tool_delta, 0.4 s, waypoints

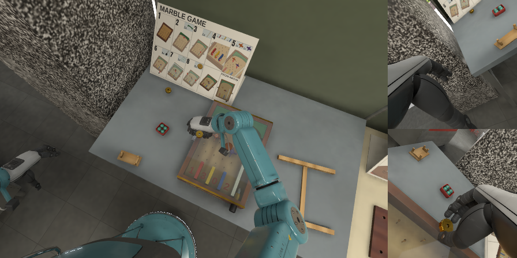R 28 730 296, -2 100 5, -90 -4 43, 28, tips 15 23 125, 24 67 126, 6 67 125. L -478 681 146, 0 100 0, -23 0 -97, 96, tips 15 12 123, 21 -106 124, 4 -106 125. Base. Camera 808, 1 92 40, 100 -1 0

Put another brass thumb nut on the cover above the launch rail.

R494528459502500524513t500495500i500509500m501508500 L500500500 B500500500
